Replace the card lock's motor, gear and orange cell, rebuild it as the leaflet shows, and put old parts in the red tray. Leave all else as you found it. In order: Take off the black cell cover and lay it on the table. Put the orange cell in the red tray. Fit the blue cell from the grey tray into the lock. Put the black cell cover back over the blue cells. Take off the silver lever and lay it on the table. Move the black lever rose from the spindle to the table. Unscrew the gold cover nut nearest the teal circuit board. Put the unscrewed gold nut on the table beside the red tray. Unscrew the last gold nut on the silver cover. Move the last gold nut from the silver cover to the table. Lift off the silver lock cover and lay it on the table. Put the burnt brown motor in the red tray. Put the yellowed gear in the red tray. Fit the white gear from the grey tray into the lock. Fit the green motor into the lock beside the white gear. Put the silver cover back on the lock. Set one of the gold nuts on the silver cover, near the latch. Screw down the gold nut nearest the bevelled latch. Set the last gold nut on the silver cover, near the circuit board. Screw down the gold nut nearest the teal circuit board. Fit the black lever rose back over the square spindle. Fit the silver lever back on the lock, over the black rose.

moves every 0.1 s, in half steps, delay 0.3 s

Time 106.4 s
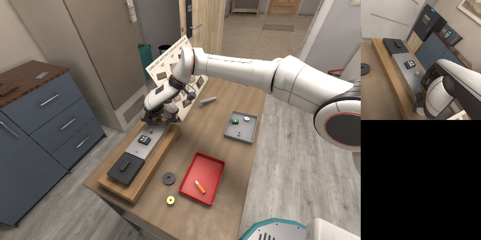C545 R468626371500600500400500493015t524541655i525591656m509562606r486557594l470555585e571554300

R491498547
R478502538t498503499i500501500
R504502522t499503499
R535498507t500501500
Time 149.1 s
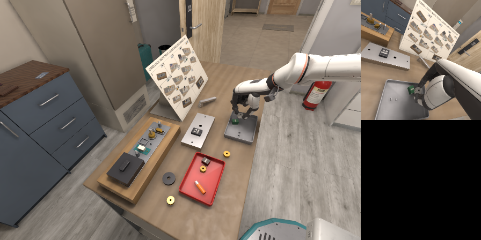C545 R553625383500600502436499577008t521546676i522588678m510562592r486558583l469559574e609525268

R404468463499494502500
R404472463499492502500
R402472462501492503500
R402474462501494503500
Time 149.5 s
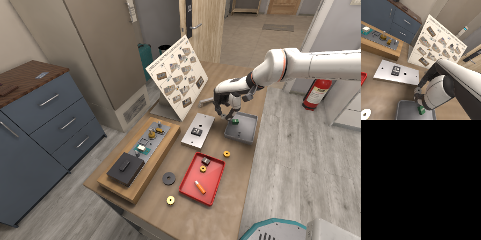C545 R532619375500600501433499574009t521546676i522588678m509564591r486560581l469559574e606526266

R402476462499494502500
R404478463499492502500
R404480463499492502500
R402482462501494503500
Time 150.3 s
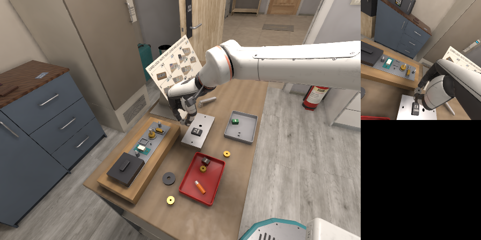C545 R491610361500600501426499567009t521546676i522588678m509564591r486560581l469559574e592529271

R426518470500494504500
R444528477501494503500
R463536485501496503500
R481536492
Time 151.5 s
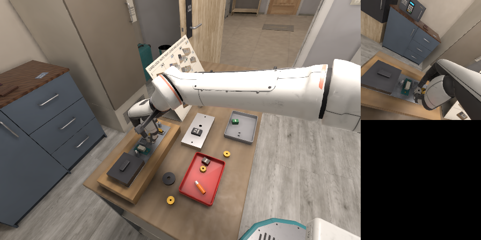C545 R463619350499600501421499561009t521546676i522588678m509564591r486560581l469559574e577536276

R504516502495500502500
R504512502
R502506501
R503504499
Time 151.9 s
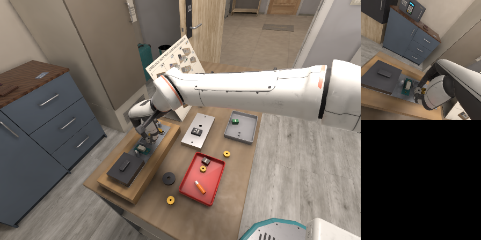C545 R463621350498600499421499561009t521546676i522588678m509564591r486560581l469559574e577537277

R503504499
R503504499
hold
hold
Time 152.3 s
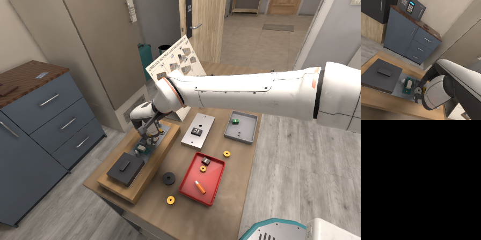C545 R463623351498600498421499561009t521546676i522588678m509564591r486560581l469559574e576537277

hold
hold
hold
hold
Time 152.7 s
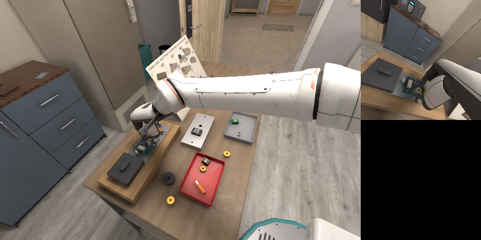C545 R463624351498600498421499561009t521546676i522588678m509564591r486560581l469559574e576537277

R504498502
hold
R503498499
hold
hold
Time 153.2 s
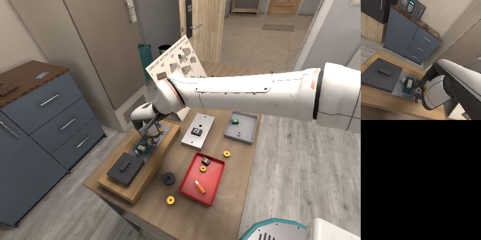C545 R463624351498600498421499561009t522546676i522588678m509564591r486560581l469559574e576537277

R503504499
R503510499
R503508499
R503504499
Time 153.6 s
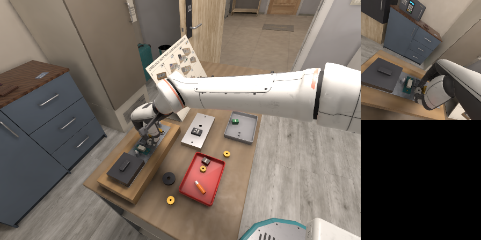C545 R463624351498600498421499561009t522546676i522588678m509564591r486560581l469559574e576537277

hold
Rt502505499
hold
hold
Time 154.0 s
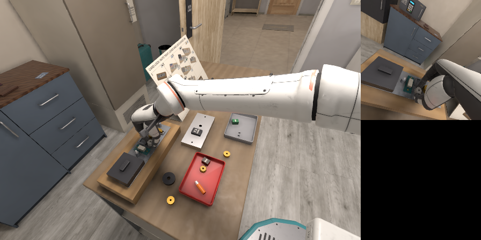C545 R463626351498600498421499561009t522546676i522588678m509564591r486560581l469559574e576537277

R502498501t500503499i500497499
Rt499500500i500501500
Rt499499500
Rt500498500i500502500
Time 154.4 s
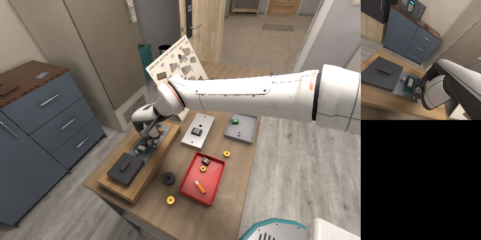C545 R463626351498600498421499561009t523546676i522588678m509564591r486560581l469559574e576537277

R501496498t500498500i500502500
R501490498t500497500i500503500
R503476499500502500500t499491500i499508500m500500503r500498503l500499502
R504460500500504500500t499486500i499513500r500498506
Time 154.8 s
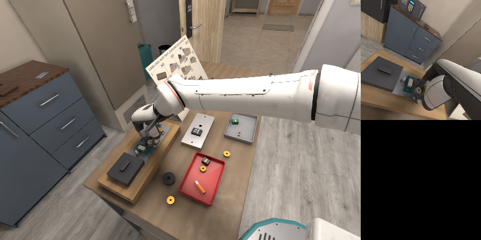C545 R463626351498600498421499561013t522543677i522591678m509564591r486560581l469559574e576537277

R512440502500510500500t499487500i499511500m500497507r500499505l501496505
R527426510497518501500m500499506r500500503l501499504
R553430519496522503500t500497500i500502500m500500508r500500503l500499503
R580444529496524503500m500501507r500500503l500500502
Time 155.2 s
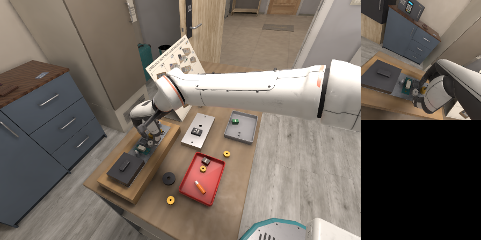C545 R465616351497600498425499566032t521529677i521604678m509562597r486558587l469556578e578536276

R595468534497526501500m500499505r500500503l500500502
R600486537499526502500m500500503r500500503l501500502
R600504537499524502500m500500501r500500503l501500502
R603512536497526501500r500500503l501500502
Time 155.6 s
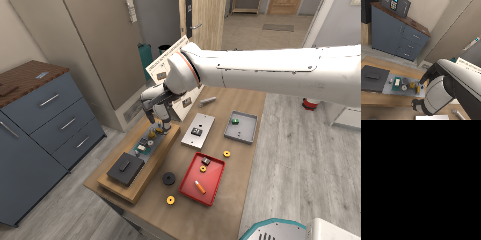C545 R479606356494600497437499577034t521528677i521605678m509562604r486558590l469556581e588530271

R601518535497526501500r500499502l501500502
R600522537499526502500
R601526535499526502500l500500501
R599530534499526502500
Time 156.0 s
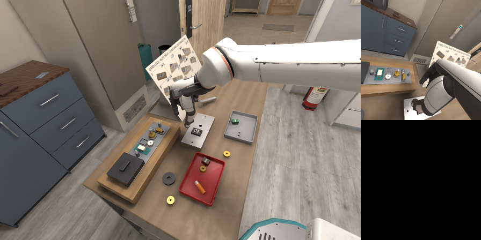C545 R501608364491600497452498588035t521528677i521605678m509562605r486558593l470556583e598527267

R598532534499526502500
R597534535500526500500
R595536534500524500500
R596538533499526502500
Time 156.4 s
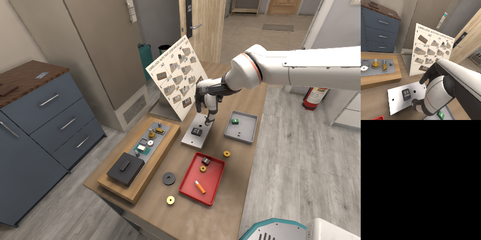C545 R525615372486599498473498596035t521528677i521605678m509562605r486557594l469556584e605525263

R590538532499526502500
R584536529502522501500
R576534527502520501500
R563528522500518500500
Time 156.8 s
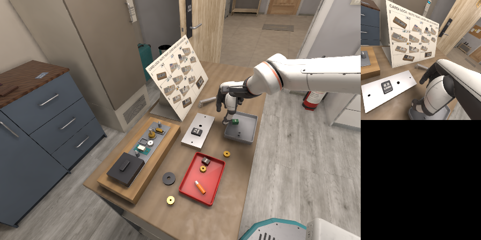C545 R542622379484599499489499599034t521528677i521605678m509562605r486557594l469556584e608525262

R550524517501514498500
R538518513503510499500
R522510505501506498500
hold
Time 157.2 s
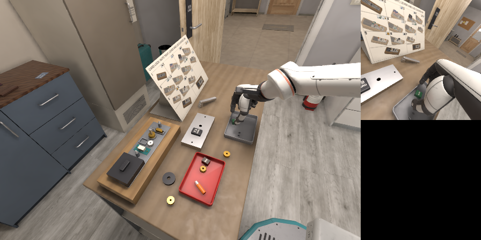C545 R557629384482598502503498600034t521528677i521605678m509562605r486557594l469556584e609525263

R500500500
hold
hold
hold
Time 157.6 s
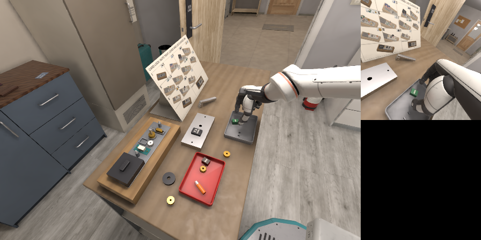C545 R559630385483599502505498600034t521528677i521605678m509562605r486557594l469556584e609525263

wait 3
R496504500t500506500i500495500
R490508502t500512500i500489500
R488510501t500512500i500488500
R490508502501500503500t500502500i500498500
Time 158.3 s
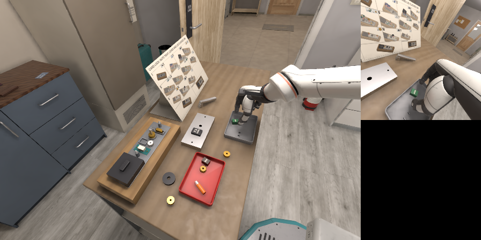C545 R558630385483599503505498600033t521529677i521604678m509562605r486557594l469556584e609525263

R490508502t501505499i501494499m500500497r500501497l501500498
R491512500t500502500i500497500m500500501r500501500l501500500
R494514499t500502500i500497500m499500500r500500499
R498518499i499500500m500500502r500500502
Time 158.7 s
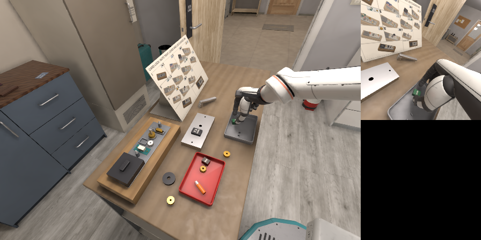C545 R556632385482598503505498600020t521538677i522596678m509562605r486557594l469556584e608525265

R501516498t500501500i500498500r500500501
R503514499t500505499i500495499m500500497r500500498l500500498
Rt500506499i500494499m500499495r500500496l500500496
R500502500t500499500i499501500m500500501r500500501l500500501
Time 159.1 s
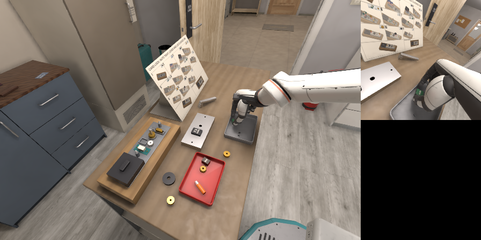C545 R555636385482598503505498600015t521540677i522592678m509561605r486557593l470556584e607526267

Rt500497501
hold
R501498498t500501500i500498500
Rt500506500i500496500
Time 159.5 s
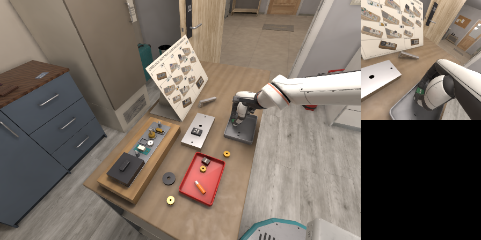C545 R555638385482598503505498600010t521544676i522589677m509561604r486557592l470556583e607526268

hold
Ri501496500m499501500
Rt500504500i501496500
Rt500504500i501496500
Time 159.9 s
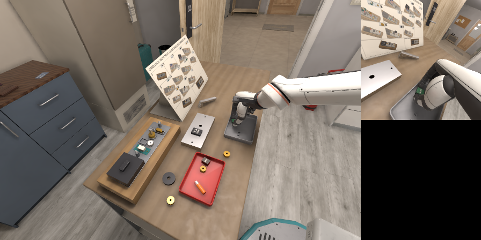C545 R555638385482598503505498600007t521546677i522588678m509561605r486557594l470556585e607526268

Rt500502499i500499499r500500499
Rt500505498i500495498m501500497r500500497l500500498
Rt500507497i500493497m501500495r500500496l501500496
R501496498r500500496l501501496
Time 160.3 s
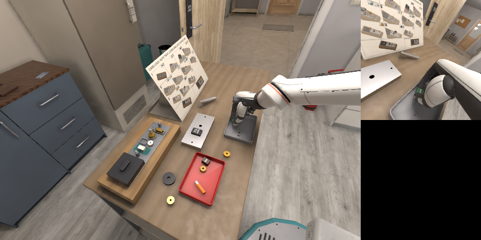C545 R555637385482598503505498600005t522548677i523586678m508562605r486557594l470556585e607526268

R501492498t501507498m500500495r500500496l501501496
R500480500i501494499m500500496r500500496l501501496
R496466498m500500496r500501496
R481454492500502500500m500500496r500501496l500501497
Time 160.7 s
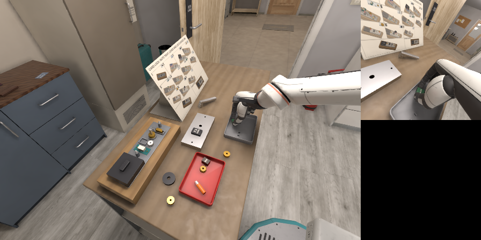C545 R555637385482598503505498600004t521548676i522585677m509563599r486557588l470557580e607526267

R462448487500506500500m500500496r500501496l500501497
R439450479498508499500m500500496r499501496l500501497
R421454474498510499500m500500496r499501496l500501497
R411460471500510500500m500500496r499501497
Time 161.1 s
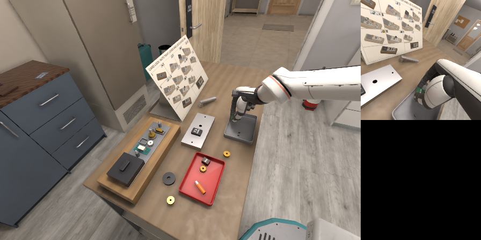C545 R549627384482598503508498600004t521548676i522585678m510563594r486558583l470558575e608525264

R409464470500510500500
R406466468500510500500m500501498r500502499l500501499
R408470469500508500500
R406472468499508502500
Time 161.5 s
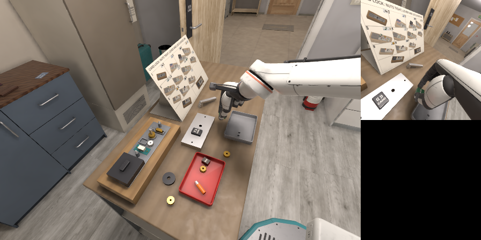C545 R530618378483598505516498599005t521548676i522585678m510563590r486559580l469559573e604525264

R408474469497510501500
R403476469497510501500
R403478469499510502500
R408482469500508500500
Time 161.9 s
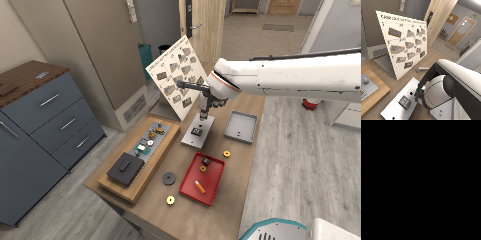C545 R509612371483598506524498597005t521548676i522585678m510564589r486560580l469560572e595528268

R406482468500508500500
R406486468499510502500
R404490467499510502500
R405496470499508502500
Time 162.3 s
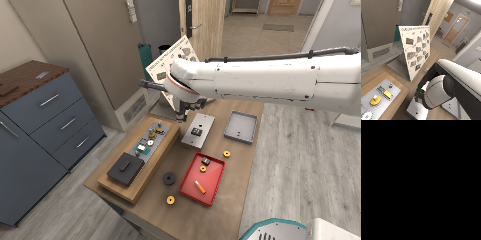C545 R490609366484598508531498595005t521548676i522585678m510564589r486560580l469560572e581533272

R407502471499508502500
R413512472499508502500
R423520475502508501500
R441530483502506501500
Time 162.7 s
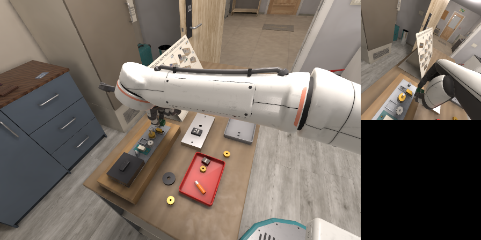C545 R469608359484598508538498592005t521548676i522585678m510564589r486560580l469560572e564544275

R457536487499506502500
R477536492
R490530497501502503500
R500516500
